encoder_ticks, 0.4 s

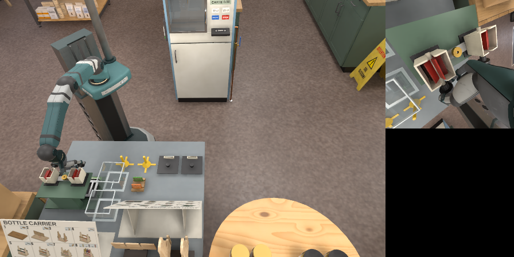R joints 51 64 46 90 72, 462 -435 955, 16 71 -68, -57 -50 -65, 19, tips 16 22 124, 16 68 126, 7 45 63. Torso joints 664. Base. Camera 1420 -543 2067, -46 46 -76, 75 66 -5
2626,2779,2566,3076,2863,19,16,22,124,16,68,126,7,45,63,664,0,0,2048

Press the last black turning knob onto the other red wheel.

2627,2798,2531,3102,2861,4,17,43,119,18,49,120,7,45,63,664,0,0,2048
